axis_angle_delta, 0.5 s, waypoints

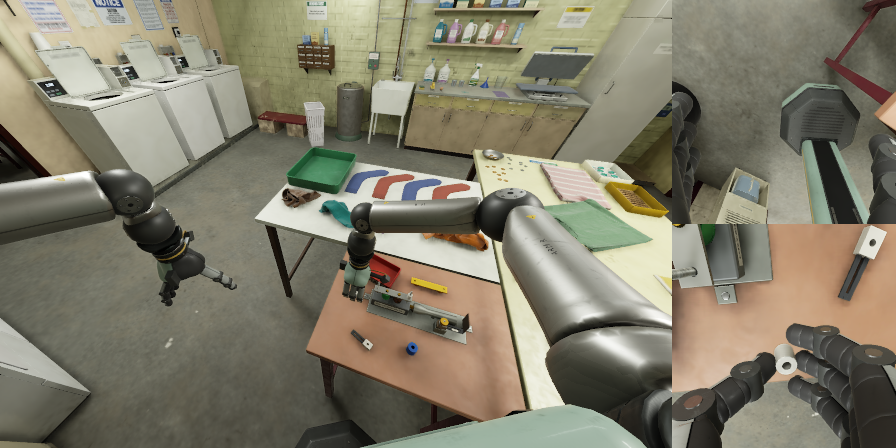R 513 -139 977, -6 3 -100, -87 48 6, 12, tips 0 -14 145, 23 11 146, 0 15 147, -23 9 146. L 499 284 1131, 0 0 -100, 0 -100 0, 126, tips 0 76 145, 23 -74 147, 0 -74 147, -23 -74 147. Base. Camera 138 -12 1656, 72 -12 -69, -16 -99 0

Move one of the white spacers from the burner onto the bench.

right position: -1.3 5.5 -7.3; rotation: 0.74 -0.66 0.17 0.2; gripper: 0.0; thumb: 0.0 0.5 -0.2; index: 0.0 0.0 0.0; middle: 0.0 -0.8 -0.2; ring: 0.0 0.0 0.0
left position: 0.0 0.1 0.0
base: 0.0 0.0 0.0
